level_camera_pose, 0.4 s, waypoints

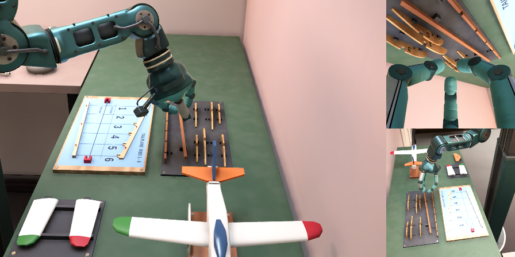R -7 497 982, 26 83 50, -40 -38 84, 21, tips 0 -18 152, 16 9 153, -16 9 152. Base. Camera 598, 2 49 87, 100 -4 0
R498624496526583550460462584021t500500500i500500500m500500500 B500500500

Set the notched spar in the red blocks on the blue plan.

R495627502513591539430480569021i501500500
